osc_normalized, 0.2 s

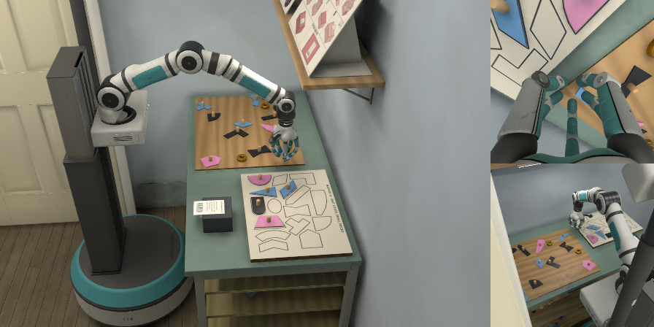R 738 -89 87, 0 3 -100, 10 99 3, 33, tips 0 -24 146, 23 -8 146, 14 20 146, -14 20 146, -23 -8 146. Base. Camera 447 -1825 1353, 6 80 -60, 100 -8 -1

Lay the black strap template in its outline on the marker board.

[0.011, 0.301, -0.001, 0.015, 0.000, -0.036, 0.57, 0.000, 0.000, 0.000, 0.000, 0.000, 0.000, 0.000, 0.000, 0.000, 0.000, 0.000, 0.000, 0.000, 0.000, 0.000, 0.000, 0.000, 0.000]
